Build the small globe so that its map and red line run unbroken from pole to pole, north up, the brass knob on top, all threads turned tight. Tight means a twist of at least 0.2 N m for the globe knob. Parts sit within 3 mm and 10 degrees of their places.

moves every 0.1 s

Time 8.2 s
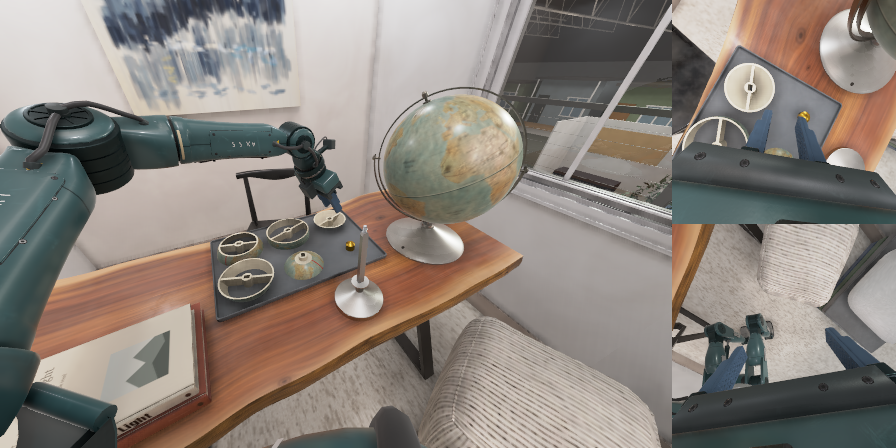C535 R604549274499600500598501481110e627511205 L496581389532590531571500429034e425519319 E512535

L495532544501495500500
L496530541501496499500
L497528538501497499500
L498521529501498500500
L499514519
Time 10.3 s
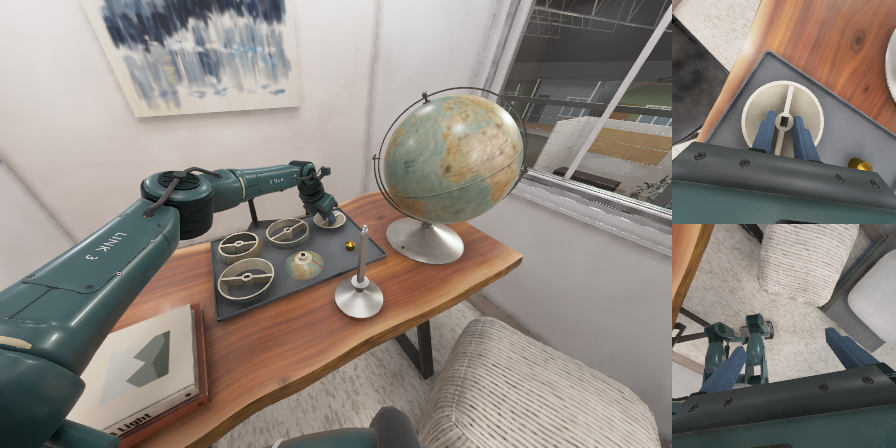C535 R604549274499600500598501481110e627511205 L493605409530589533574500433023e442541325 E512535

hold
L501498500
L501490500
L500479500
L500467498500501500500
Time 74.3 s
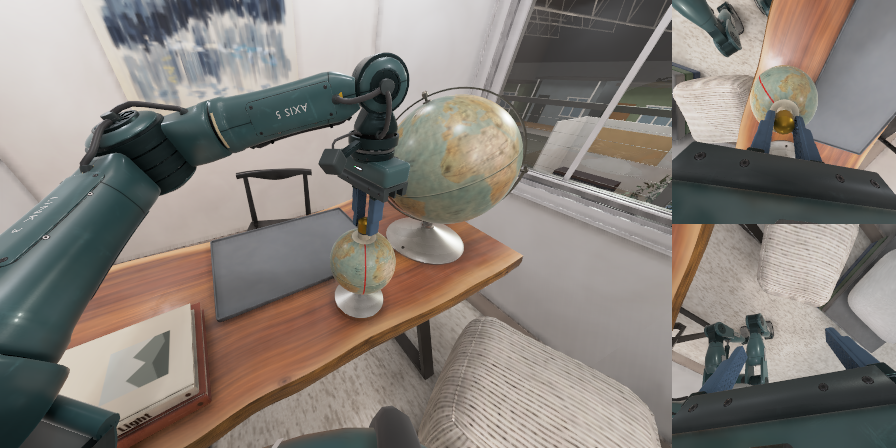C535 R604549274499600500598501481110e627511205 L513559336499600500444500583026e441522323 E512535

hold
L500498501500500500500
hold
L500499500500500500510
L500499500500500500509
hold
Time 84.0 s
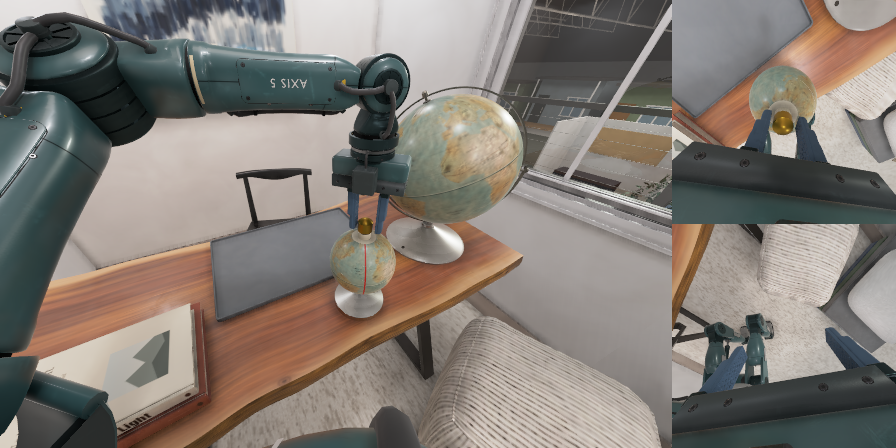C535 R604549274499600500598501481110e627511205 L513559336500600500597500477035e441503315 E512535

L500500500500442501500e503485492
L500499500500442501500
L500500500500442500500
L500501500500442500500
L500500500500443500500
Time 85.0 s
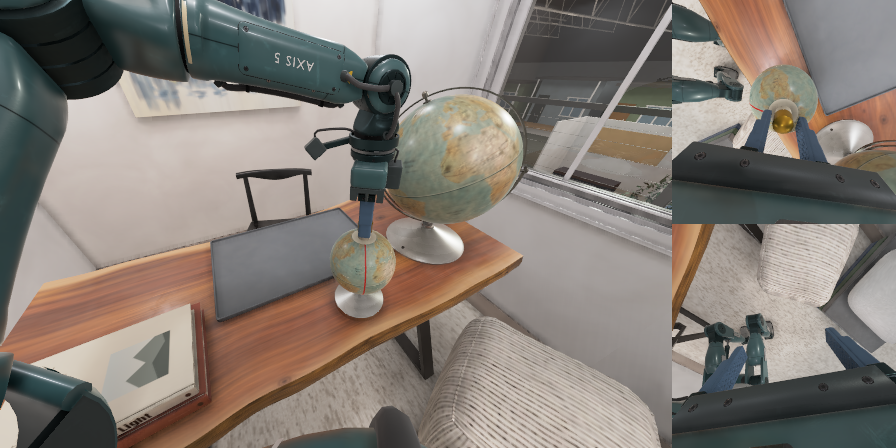C535 R604549274499600500598501481110e627511205 L513559336500600500519500598035e445492307 E512535

hold
L500500499500501500465
hold
L500500500
hold
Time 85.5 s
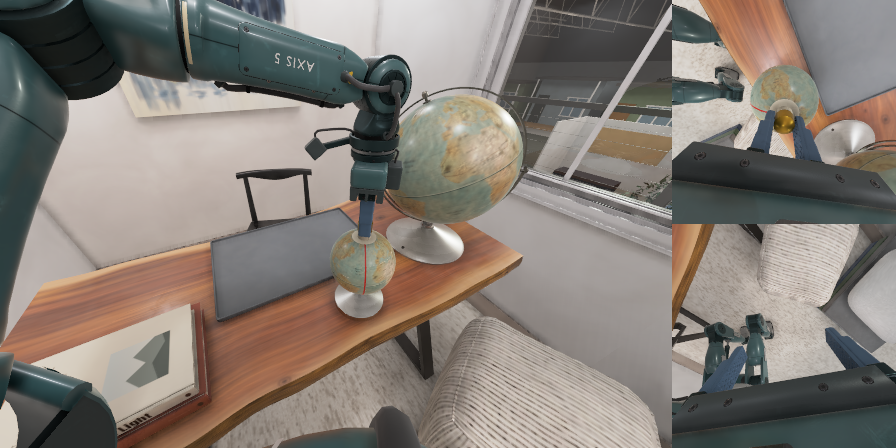C535 R604549274499600500598501481110e627511205 L513559336499600500520501598026e445492307 E512535

L500500501500503500500
L500500501500517500500
L501500501501534499500
L501500501501547499500
L501500501500555499500
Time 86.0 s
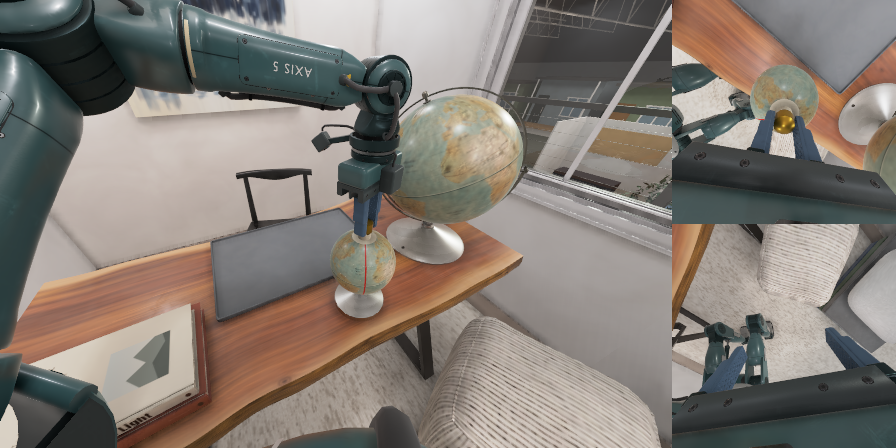C535 R604549274499600500598501481110e627511205 L513559336499600500569501573026e444495310 E512535

L501500501500557499500
L502500501501558499500e496512508
L502500501501559499500
L502500501501559499500
L502500500500559499500
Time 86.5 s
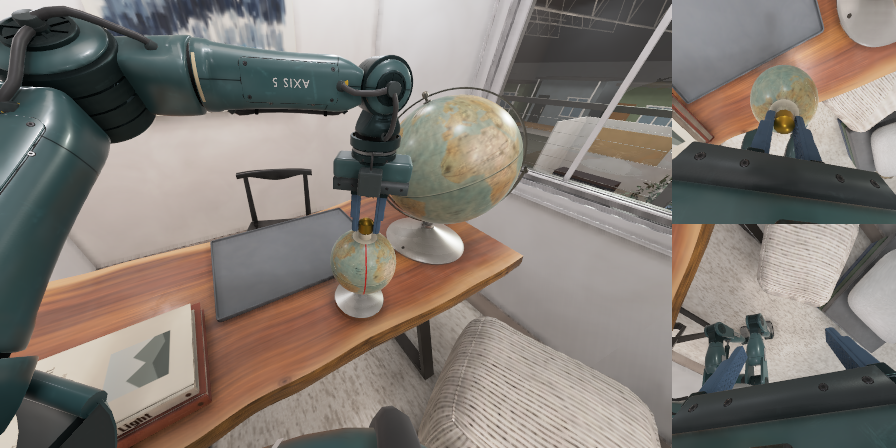C535 R604549274499600500598501481110e627511205 L513559336499600501596501471026e442503315 E512535

L502500500500559499500e497511506
L501500500500558498500
L501500499500559498500
L502499499500559499500
L502499499500559499500
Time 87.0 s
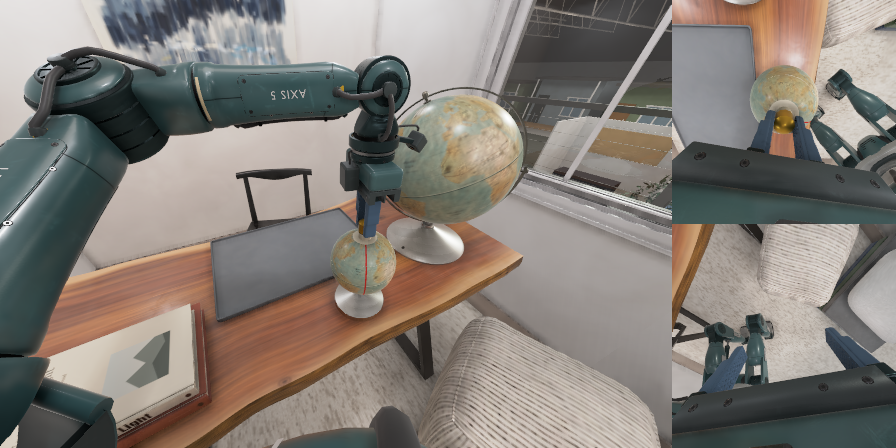C535 R604549274499600500598501481110e627511205 L513560336499600501517501401026e440509318 E512535

L501499499500559499500e499510504
L501499499500559499500
L501499499500559499500
L501499499500559499500
L501499499500559499500e500508503
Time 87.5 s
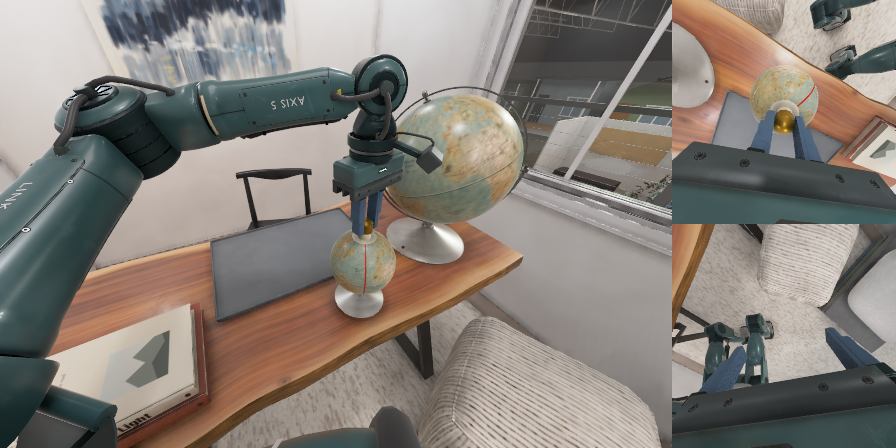C535 R604549274499600500598501481110e627511205 L513559336500600500419500441026e440515320 E512535

L501499499500558499500
L501499499501559499500
L500499499501559499500
L500499499500559499500
L500499499500558499500e501506502
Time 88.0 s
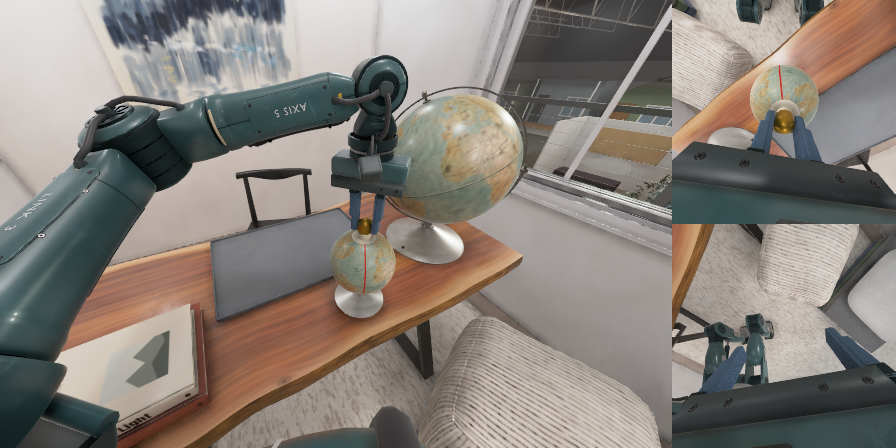C535 R604549274499600500598501481110e627511205 L513560336500600500411500545026e441520322 E512535

L500499499500551499500
L500499500500542500500
L499499500500524500500
L499499500500508500500
hold
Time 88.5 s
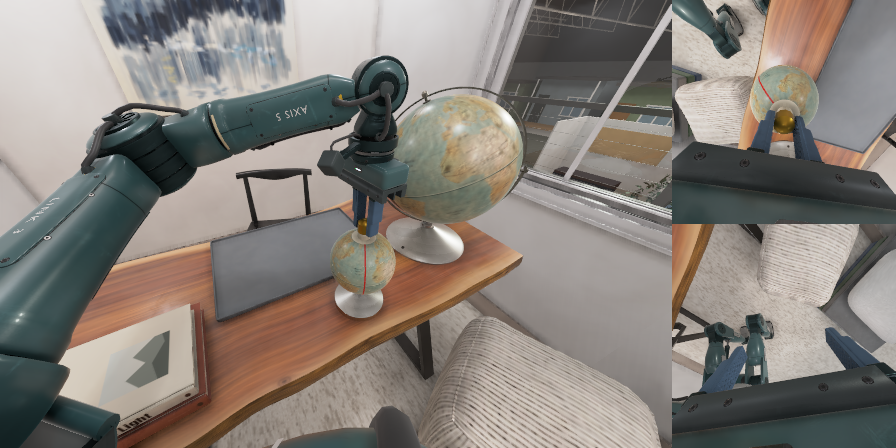C535 R604549274499600500598501481110e627511205 L513560336500600500444500583026e441522323 E512535

hold
L499499500500500500510
L499499500500500500509
hold
hold
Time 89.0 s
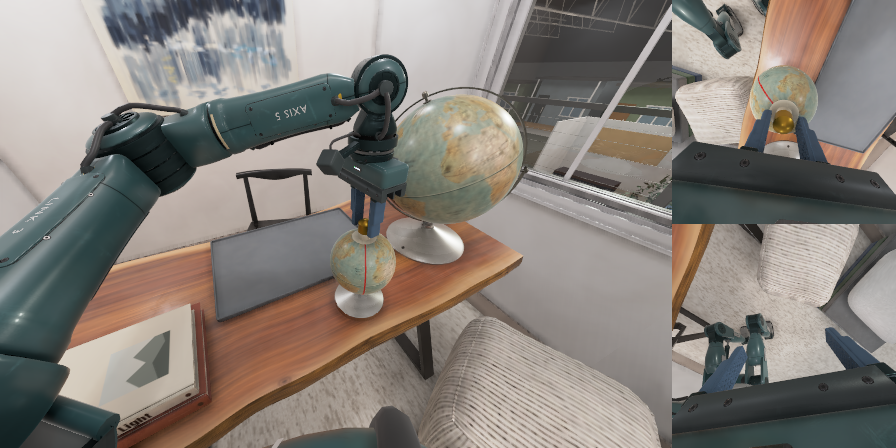C535 R604549274499600500598501481110e627511205 L513559336500600500445500583035e441522323 E512535

L500500500500490500500
L500500500500474500500
L500500500500459500500
L501500500499449500500e498491497
L501500500499444500500
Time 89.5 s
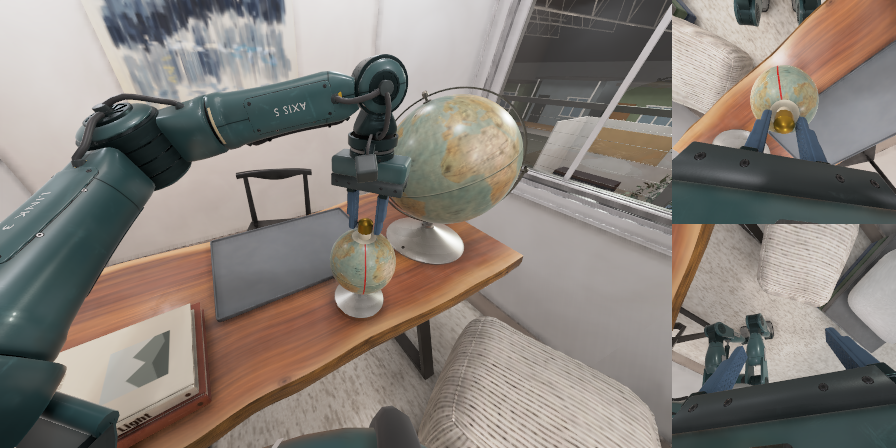C535 R604549274499600500598501481110e627511205 L513559336500600500405500530035e441520322 E512535

L500500500500442500500
L500500500500442500500
L500500500499442500500
L500500500499442500500
L500500500500442500500e499488496
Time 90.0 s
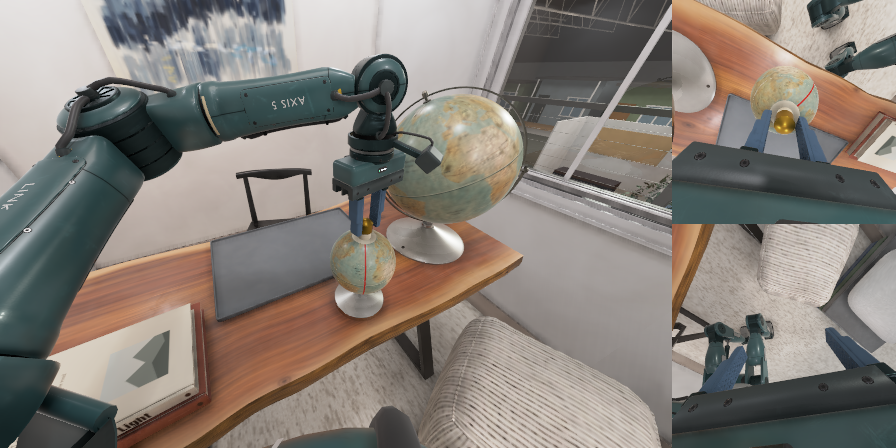C535 R604549274499600500598501481110e627511205 L513559336501600500430500428035e440516321 E512535

L500500500500442500500
L500500500500442500500
L500500500499441500500
L500500499499442500500
L500500500500442501500e501487494
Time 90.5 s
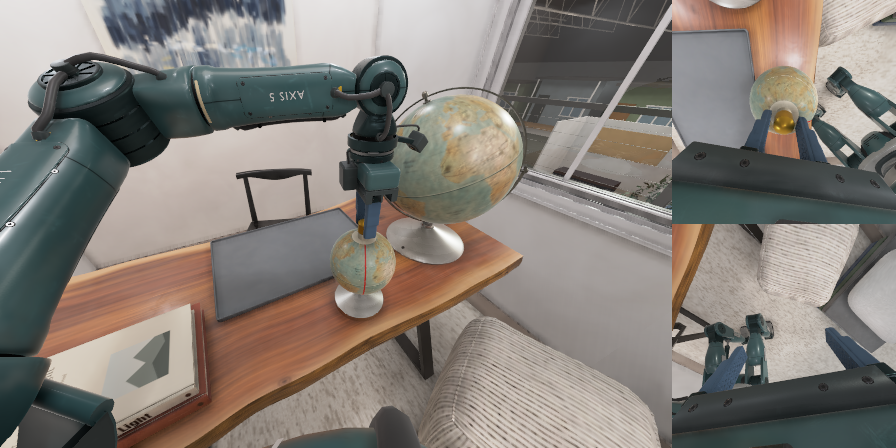C535 R604549274499600500598501481110e627511205 L513560336500600500533500406035e440510319 E512535

L500500500500442501500
L500500500500442500500
L500500500500442500500
L500500499500442500500e503486492
L501500500500442500500
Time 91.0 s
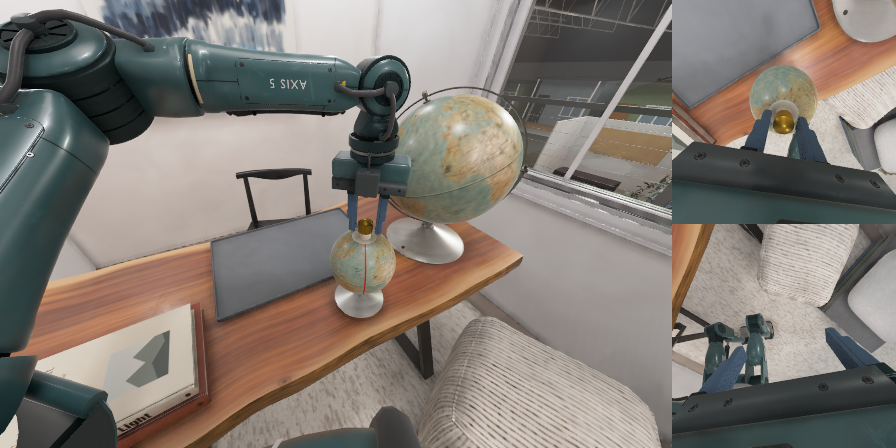C535 R604549274499600500598501481110e627511205 L513559336500600501599500488035e441503315 E512535

L501500500499442500500
L500500500499442500500
L500500500500442500500e504484490
L500500499500442501500
L500500499499446501500
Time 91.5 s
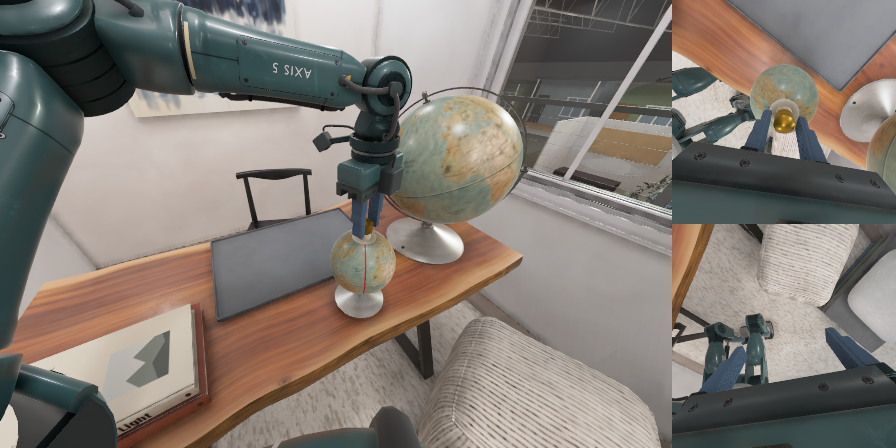C535 R604549274499600500598501481110e627511205 L513559336499600500556500583035e443495310 E512535

L500500500500453500500
L500500501500467500500
L500500500500485500500
hold
hold
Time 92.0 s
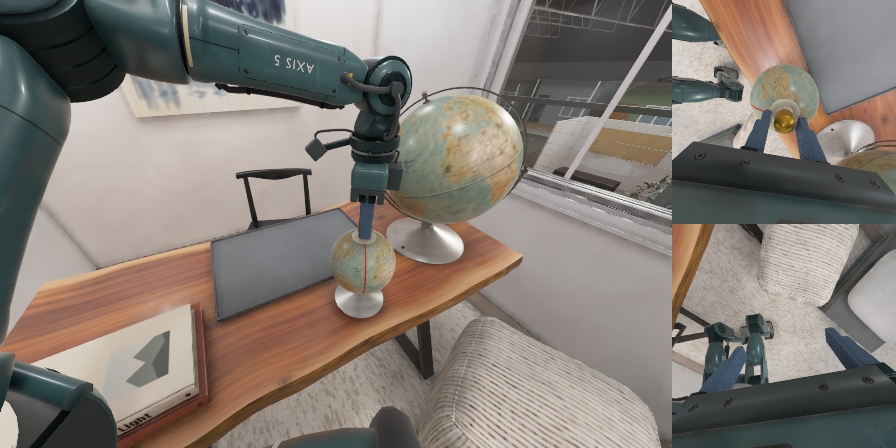C535 R604549274499600500598501481110e627511205 L513559336500600500519500598035e445492308 E512535

L500500500500501500465
hold
hold
hold
L500500500500503500500
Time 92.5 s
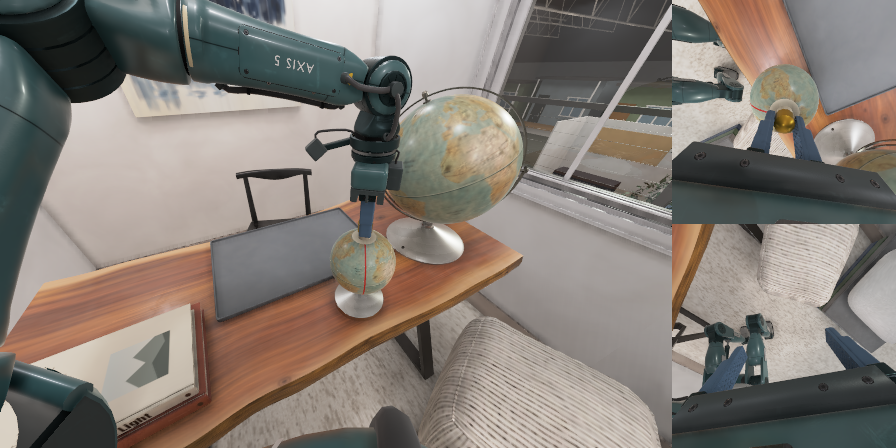C535 R604549274499600500598501481110e627511205 L513559336500600500520500598026e445492308 E512535

L499500500500517500500
L499500500500533500500
L499500500500547500500
L499500500500555500500
L499500501500557499500
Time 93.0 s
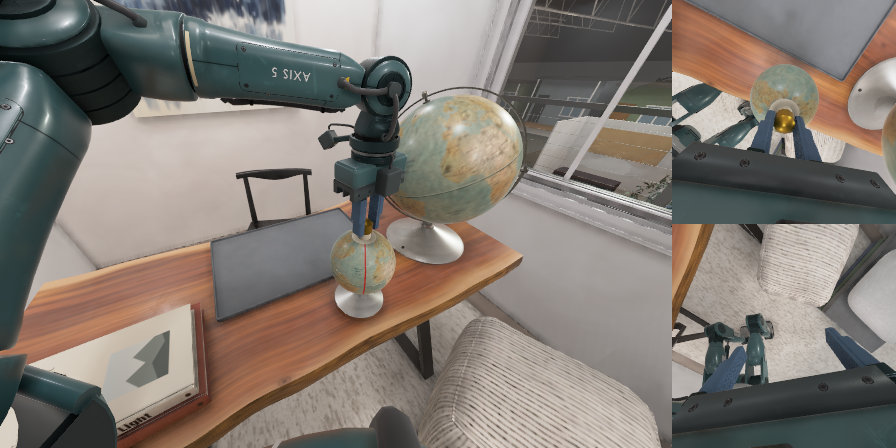C535 R604549274499600500598501481110e627511205 L513560336499600500583501555026e443497312 E512535

L499500501500557499500e495511507
L499500501500558499500
L499500502501558499500
L500500502501558499500
L500500502501558499500
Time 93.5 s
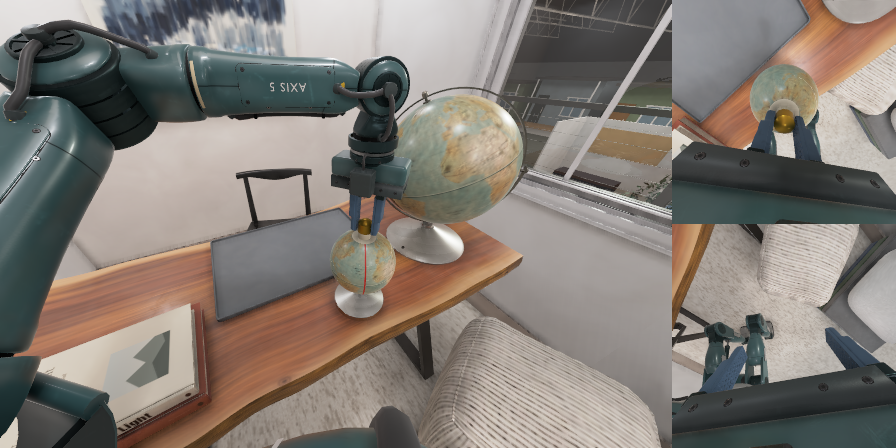C535 R604549274499600500598501481110e627511205 L512560336499600500587501450026e441505316 E512535

L500500502500558499500
L501499502500558499500e499510505
L501500502500558499500
L501500502500558499500
L501499502500557499500
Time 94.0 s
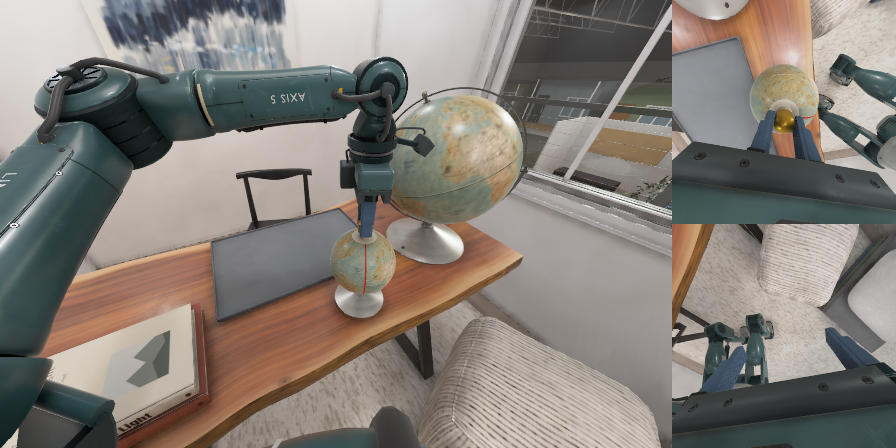C535 R604549274499600500598501481110e627511205 L512560336500600500494500400026e440511319 E512535

L502499501500558499500e500508503
L502499501500558499500
L502499501500558499500
L502499500500558499500
L502499500500558499500
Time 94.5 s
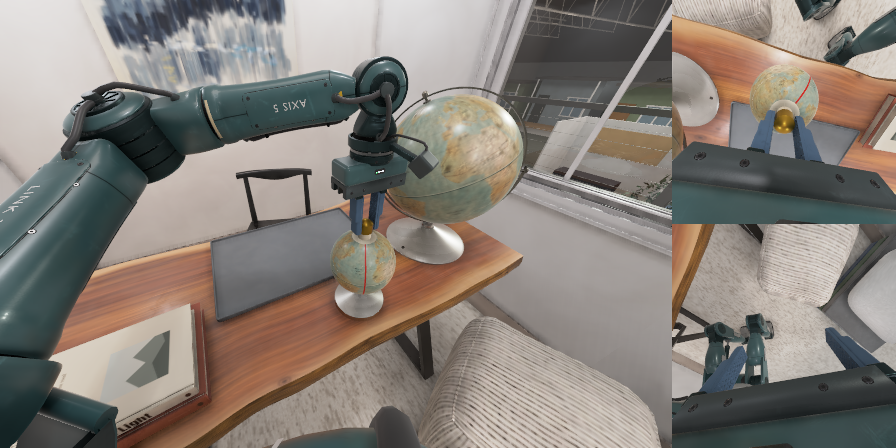C535 R604549274499600500598501481110e627511205 L513560336500600500408499460026e441517321 E512535

L502499500500558499500e501506502
L502499500500558499500
L502499500500558499500
L501499499500557499500
L501499499500551499500
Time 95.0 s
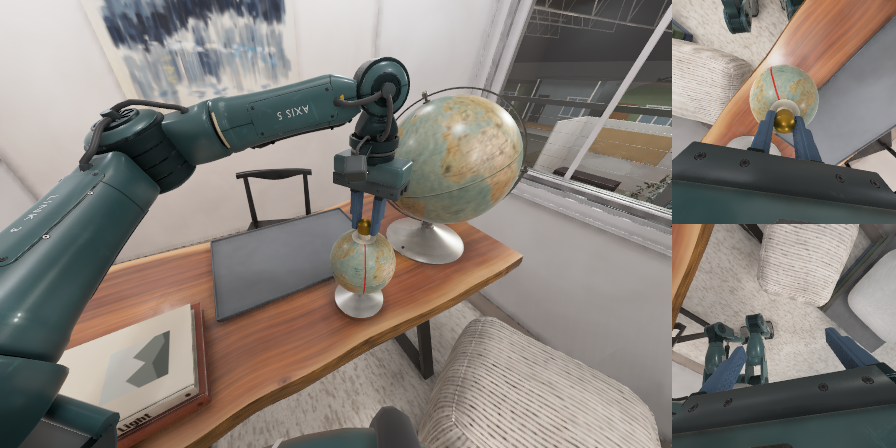C535 R604549274499600500598501481110e627511205 L513560336499600500422499563026e442521323 E512535

L501499499500542499500
L500499500500524499500
L500499500500508499500
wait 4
L500498500
hold
hold
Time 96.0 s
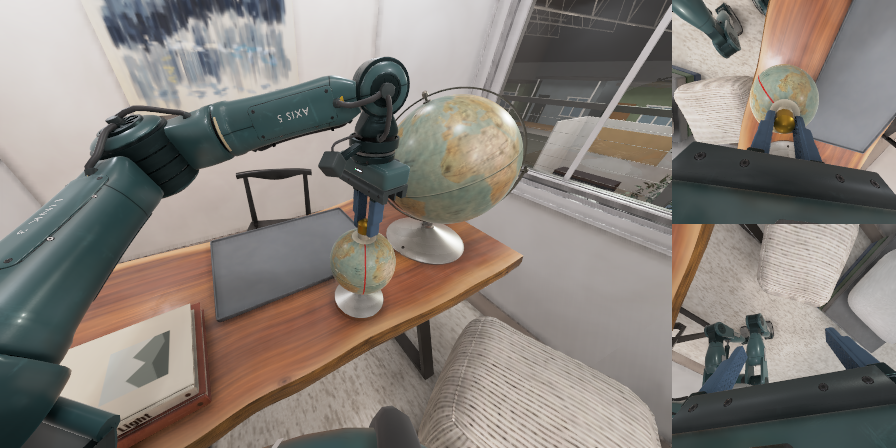C535 R604549274499600500598501481110e627511205 L513560336499600500444500583026e442523323 E512535

L500498500499500500510
L500498500499500500509
hold
hold
L500501499500491500500e498496499
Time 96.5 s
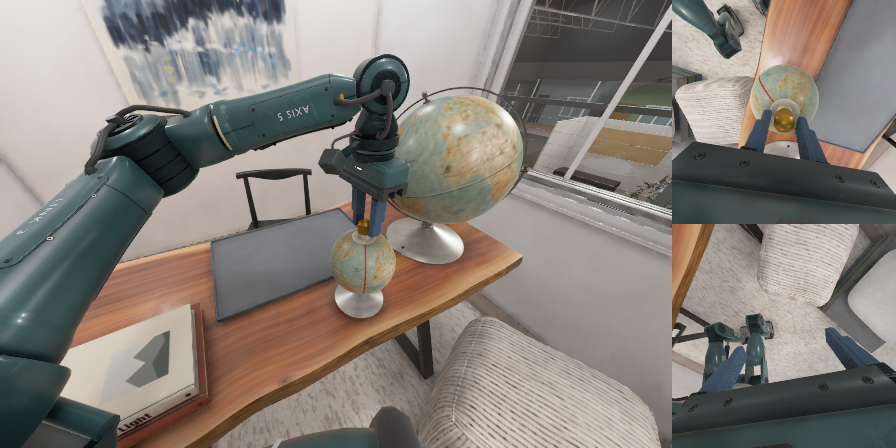C535 R604549274499600500598501481110e627511205 L513560336500600499443500582035e442523323 E512535

L500501499500476500500
L499500500500461500500
L500500500500451500500
L500500500500447500500
L500500500499445500500
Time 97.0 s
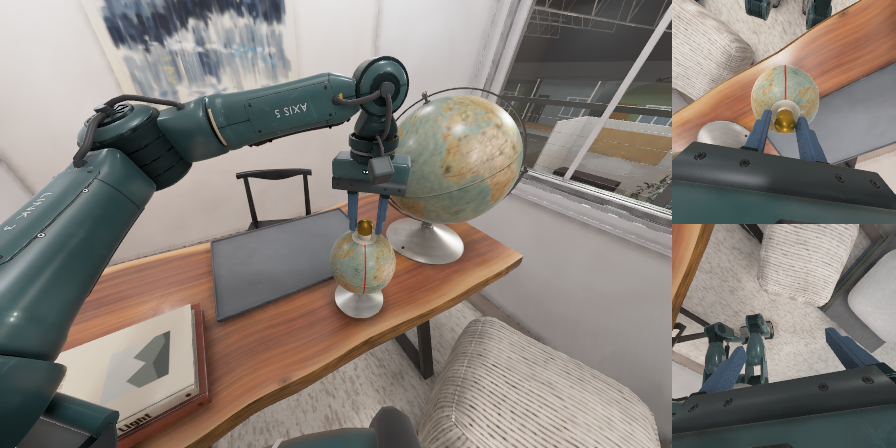C535 R604550274499600500598501481110e627511205 L513560336500600500401500513035e441520322 E512535

L500500500499445500500e498489496
L500500500500445500500
L499499500500445500500
L500500500499445500500
L500500500499445500500
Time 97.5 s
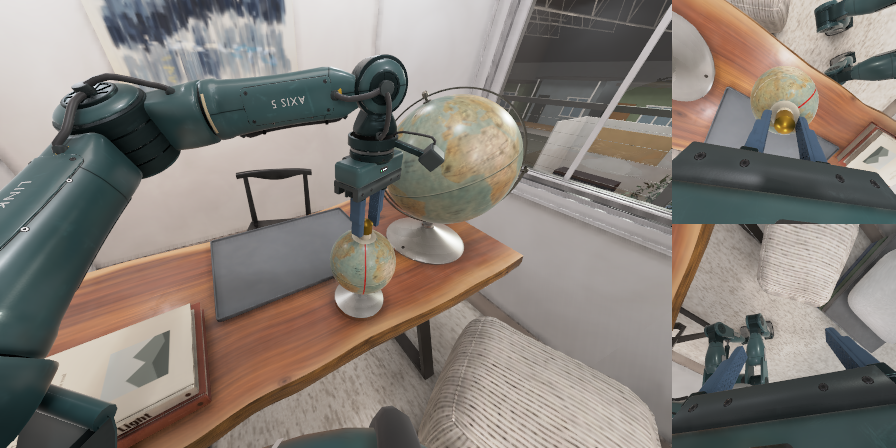C535 R604549274499600500598501481110e627511205 L513559336501600500440500420035e440515320 E512535

L500500500500444501500
L500500500500444501500
L500500500500445500500e499488495
L500500500500445500500
L500500500499445500500
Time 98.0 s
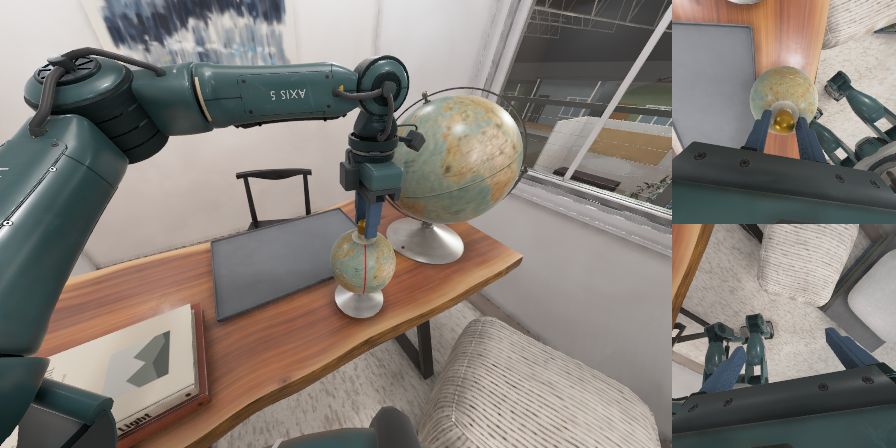C535 R604549274499600500598501481110e627511205 L513560336500600500540500408035e440509318 E512535

L500500500500445500500
L500500500500445500500
L500500500500445500500e502487493
L500500500499445500500
L500500500499449500500
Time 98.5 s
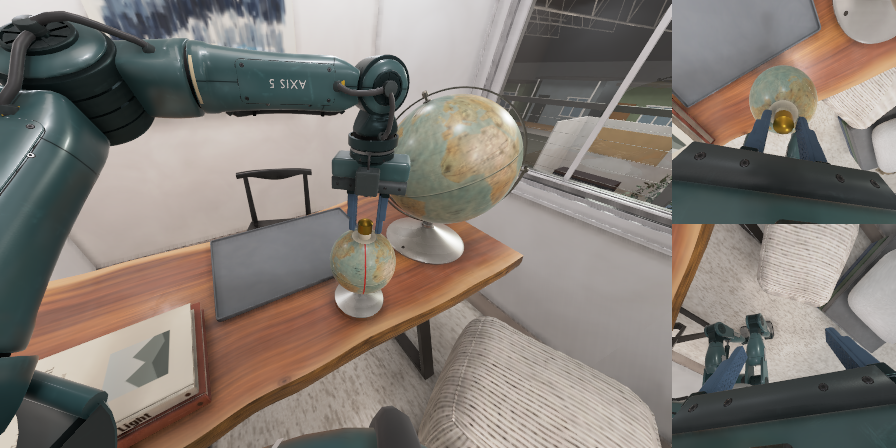C535 R604549274499600500598501481110e627511205 L513559336500600500599500488035e441503315 E512535

L500500500500456501500
L499499500500469501500
L500500500500485500500
L500500500
hold
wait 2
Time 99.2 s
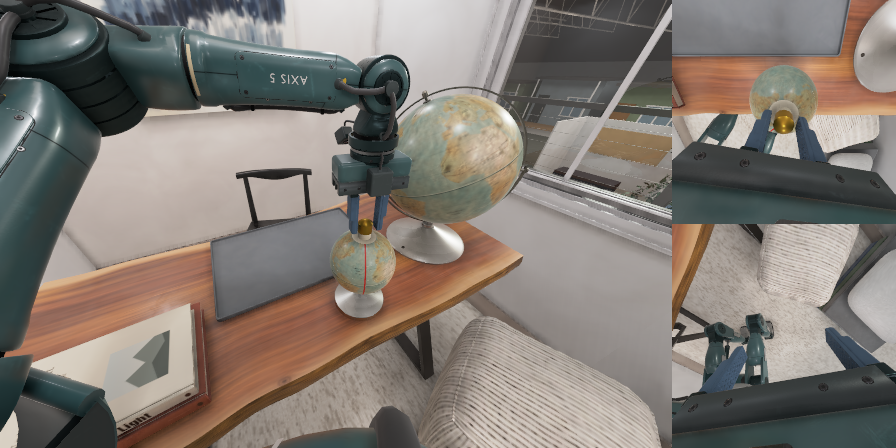C535 R604549274499600500598501481110e627511205 L513559336500600500597500526035e441501314 E512535

hold
L500501500
hold
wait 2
L500500500500500500465
hold
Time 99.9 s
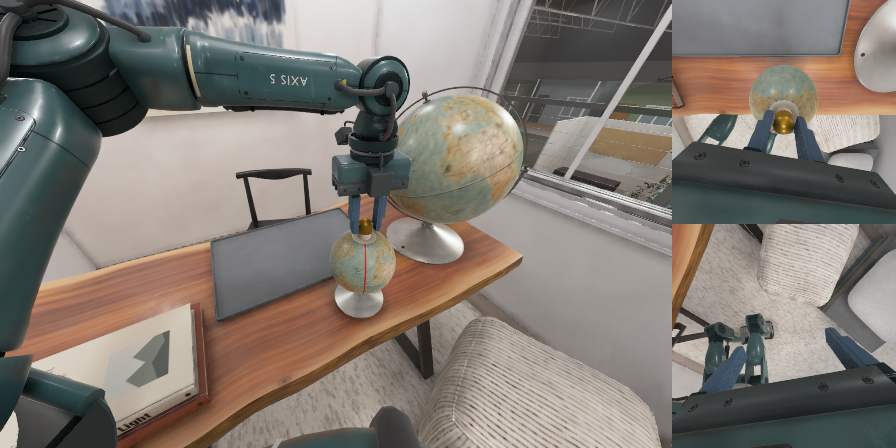C535 R604549274499600500598501481110e627511205 L513560336500600500597500526027e441501314 E512535

hold
hold
L500500500500509500500
L500500500500524500500
L501500500500537500500e499506504
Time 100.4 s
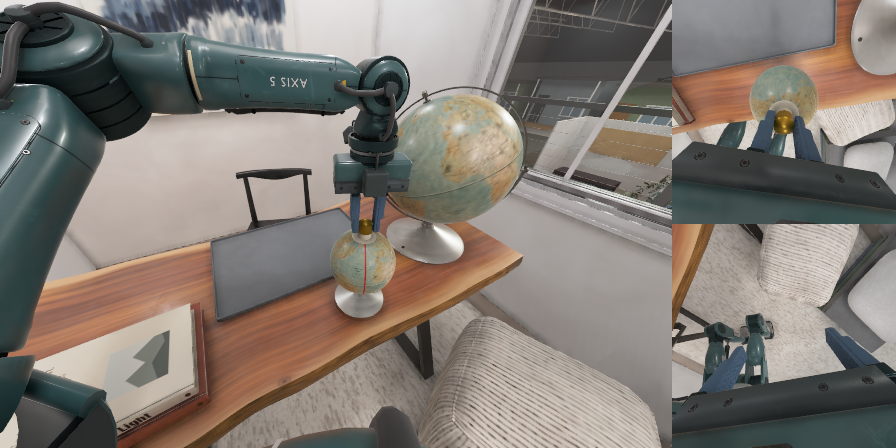C535 R604549274499600500598501481110e627511205 L513560336500600500600500501026e441502314 E512535

L501500500500546499500
L501500500500551499500
L501500501500553499500
L501500501500554499500
L501500501500553499500e498509504
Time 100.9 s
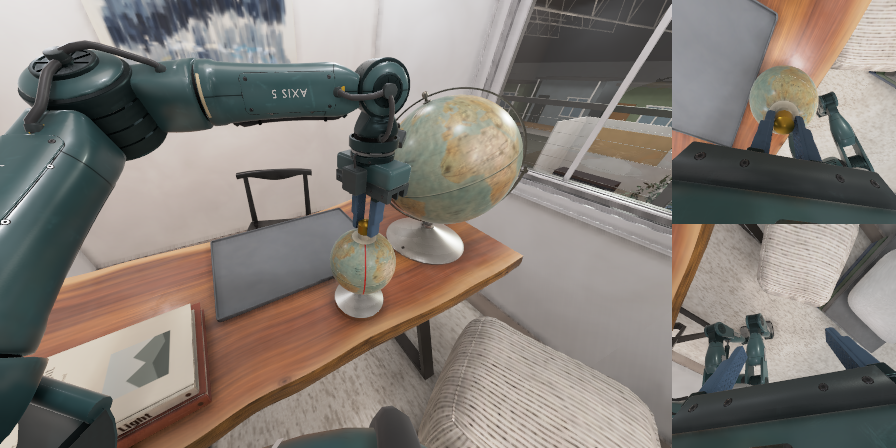C535 R604549274499600500598501481110e627511205 L513560336499600500557500418026e441508318 E512535

L501500501500553499500
L501500501500553499500
L501500501500553499500
L501500501500553499500
L501500501500552499500e499508503
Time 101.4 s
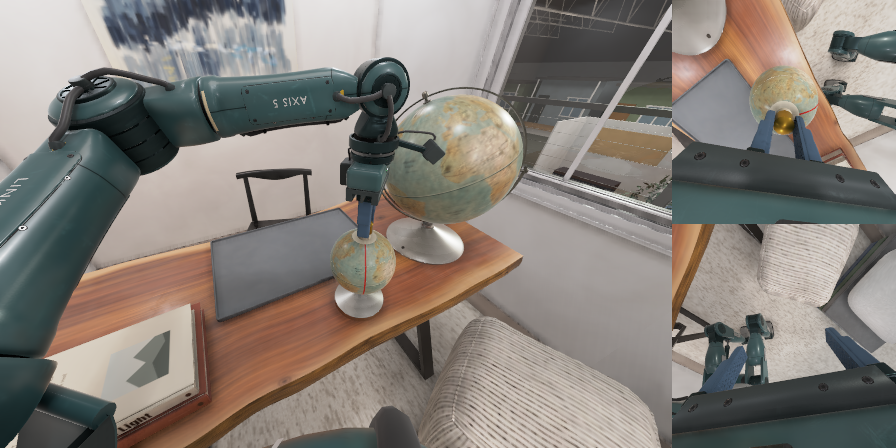C535 R604549274499600500598501481110e627511205 L513560336500600500461500408026e441514320 E512535

L501500501500549499500
L501501500500545499500
L501501501500538499500
L502501501500533499500
L501501501500532499500
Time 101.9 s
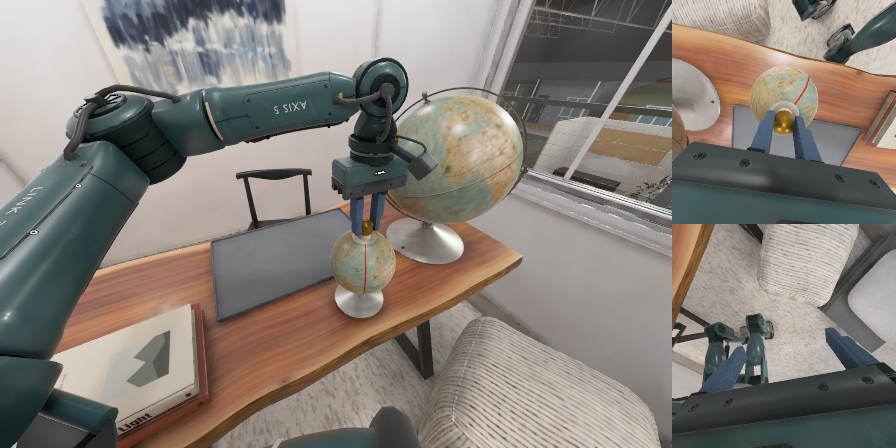C535 R604549274499600500598501481110e627511205 L513560336500600499408500460026e441517322 E512535

L501501500500532499500e500503501
L501501500501532499500
L502501500501526500500
L502501501500513500500
hold
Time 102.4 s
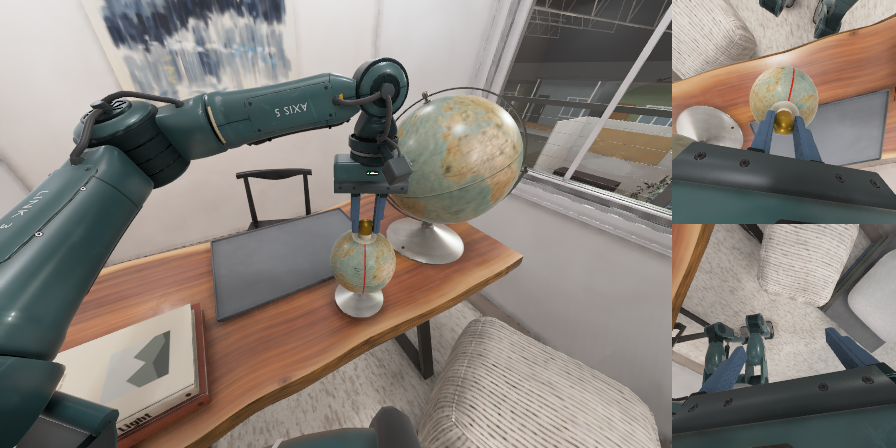C535 R604549274499600500598501481110e627511205 L513560336500600499400500500026e441519322 E512535

hold
L501502499500514499500
L501502499500527499500
L501502500500532500500
L501502500500533500500
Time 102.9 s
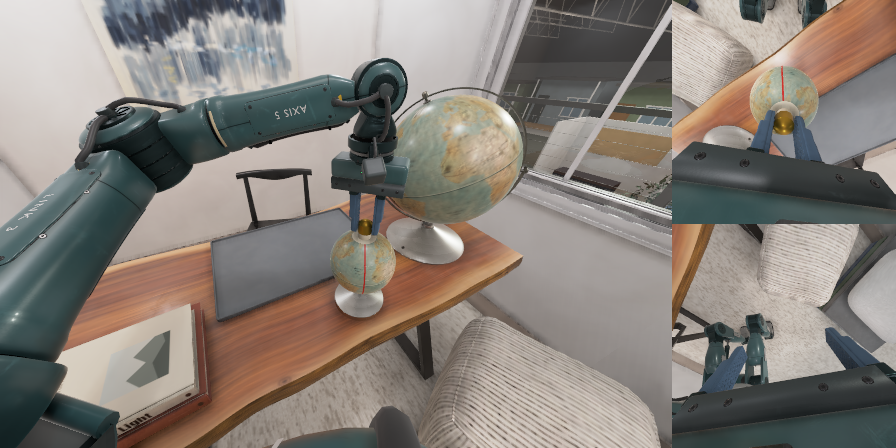C535 R604549274499600500598501481110e627511205 L513560336500600499407500537026e441521322 E512535

L502502500500534500500
L501502499500533500500e500501500
L501502499500533499500
L501502499500531499500
L501502499500520499500
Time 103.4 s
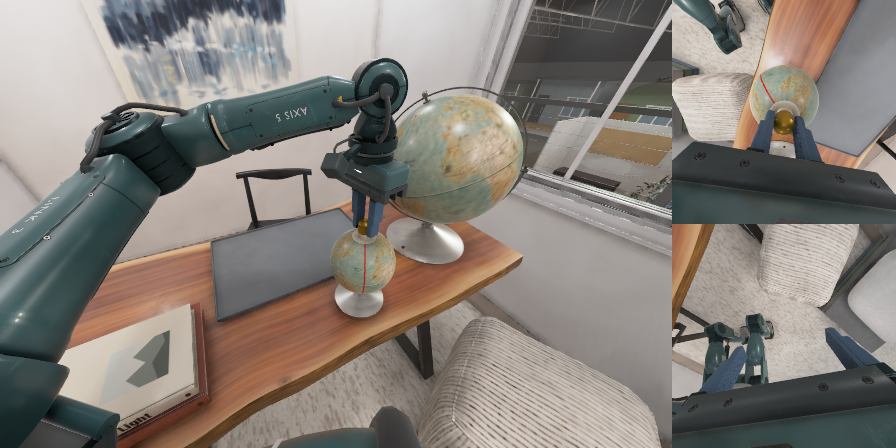C535 R604549274499600500598501481110e627511205 L513560336500600500442500581026e441522323 E512535

hold
hold
L501502499499501500520
hold
hold
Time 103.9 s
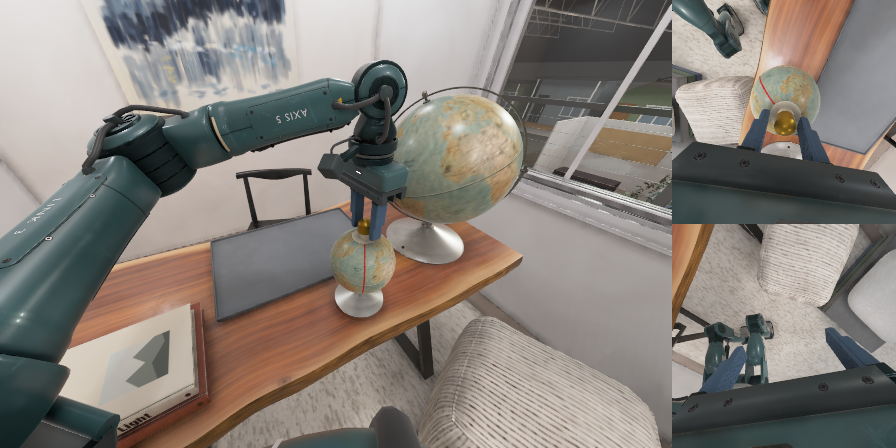C535 R604549274499600500598501481110e627511205 L513561336500600499444501583045e441523323 E512535

hold
L500498500
L500490500
L499481499
L495472497e499482495
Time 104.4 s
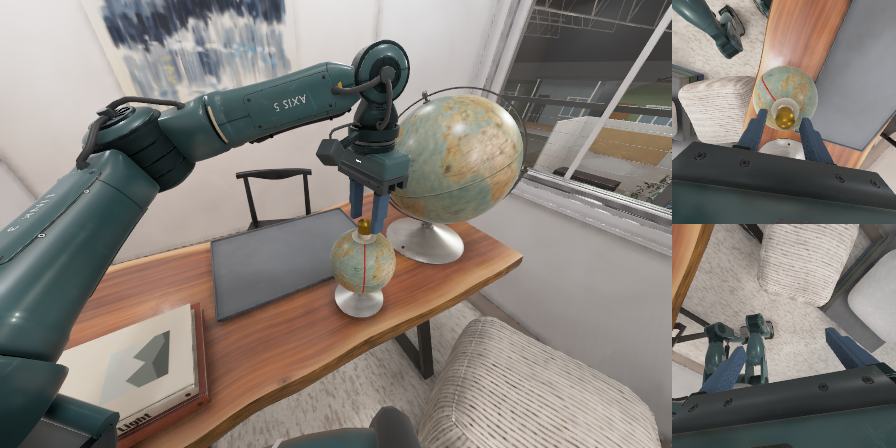C535 R604549274499600500598501481110e627511205 L513555336500600499444501583046e442521322 E512535

L488467495e492474491
L473475489e475480490
L460487484
L456494483
L459496484500500501500
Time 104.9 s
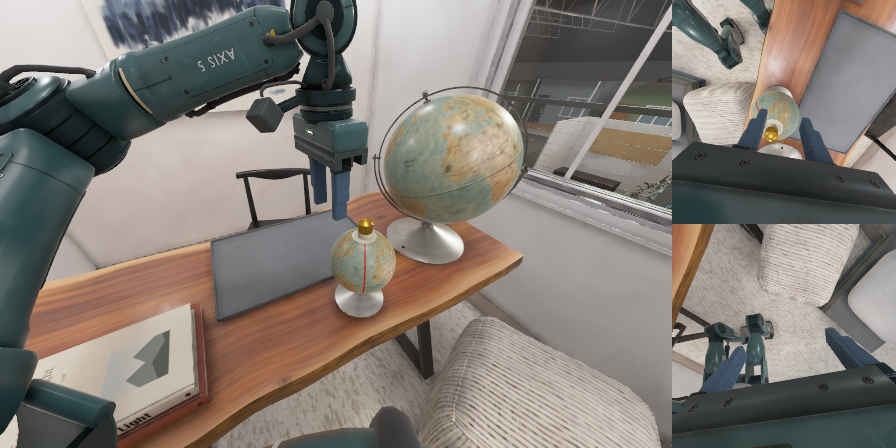C535 R604549274499600500598501481110e627511205 L495545328501600499444501583046e427514317 E512535

L469497488
L480498492
L490500496
L497500499
L500500500500500500500
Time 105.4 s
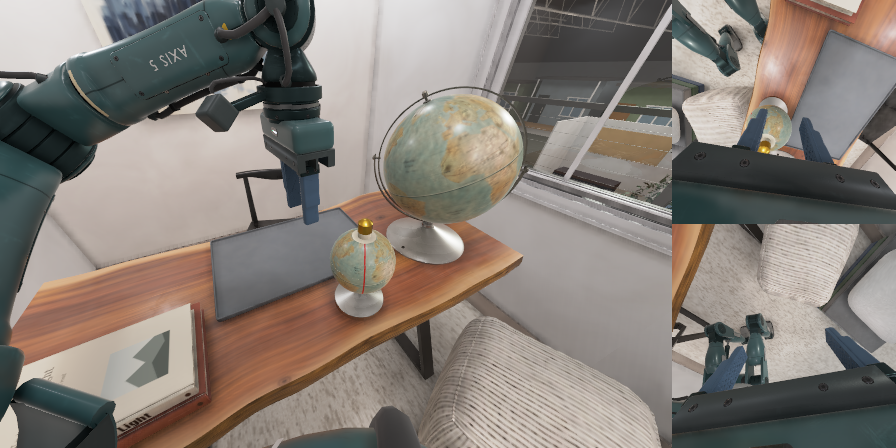C535 R604549274499600500598501481110e627511205 L487544325500600499444500583046e418515315 E512535

hold
hold
hold
hold
hold
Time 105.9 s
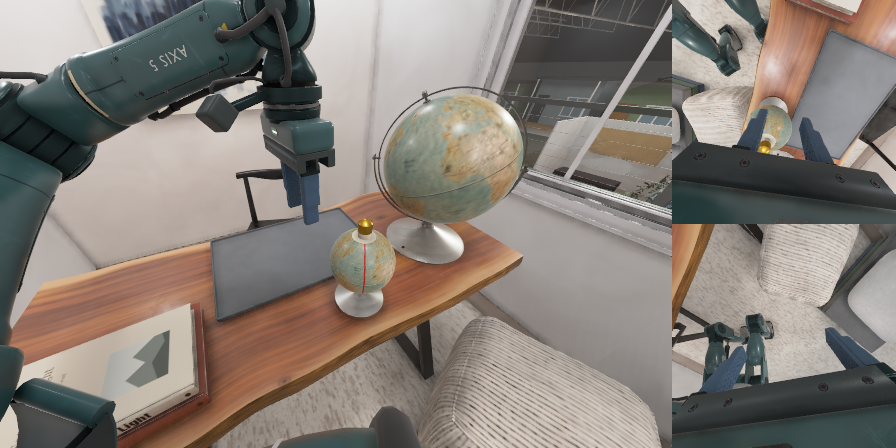C535 R604549274499600500598501481110e627511205 L488544325500600500444500583046e418515315 E512535

hold
hold
hold
hold
hold
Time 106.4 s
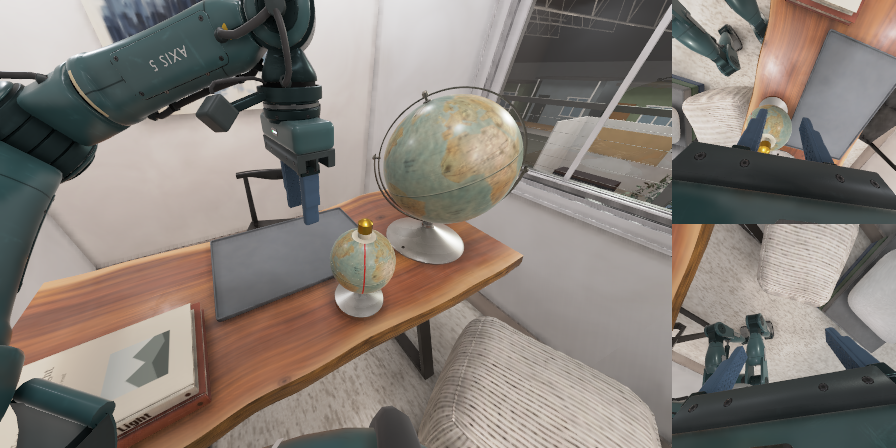C535 R604549274499600500598501481110e627511205 L488544325500600500444500583046e418515315 E512535

done
